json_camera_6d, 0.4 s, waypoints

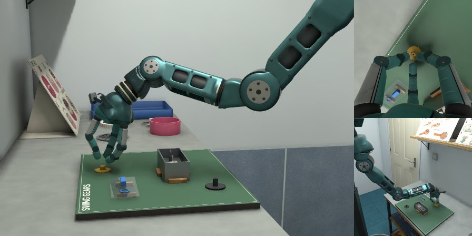R -181 92 1159, -26 94 24, 91 16 38, 18, tips 0 -17 153, 15 9 153, -15 9 153. Base. Camera 373, 0 -98 -19
{"arm": {"position": [-0.181, 0.092, 1.159], "rotation": [-0.315, -0.315, 0.896, 0.913, 0.158, 0.376], "gripper": 0.018, "thumb": [0.000, -0.017, 0.153], "index": [0.015, 0.009, 0.153], "middle": [-0.015, 0.009, 0.153]}, "base": [0.000, 0.000, 0.000]}

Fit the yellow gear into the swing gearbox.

{"arm": {"position": [-0.187, 0.102, 1.163], "rotation": [-0.347, -0.191, 0.918, 0.938, -0.044, 0.345], "gripper": 0.018, "thumb": [0.000, -0.017, 0.153], "index": [0.015, 0.008, 0.153], "middle": [-0.015, 0.009, 0.153]}, "base": [0.000, 0.000, 0.000]}
